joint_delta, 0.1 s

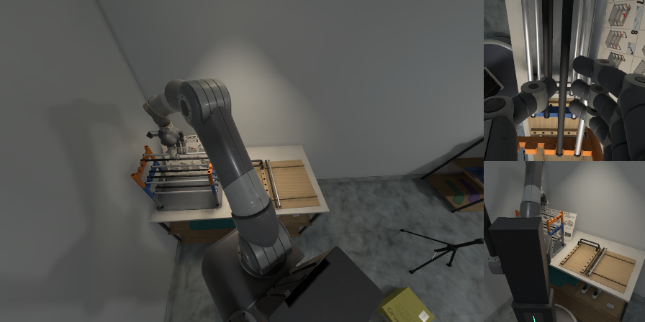R joints 5 40 16 82 -31 69 26, 690 61 408, 1 0 -100, 85 -53 0, 17, tips 0 -21 176, 30 18 178, 0 19 178, -30 18 178. Torso joints 915. Base. Head -35 50. Camera 3 113 1059, 52 -37 -77, -57 -82 0

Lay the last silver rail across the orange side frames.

R529458504531503508454498t500501500i500499500m500499500r500500500 B500500500
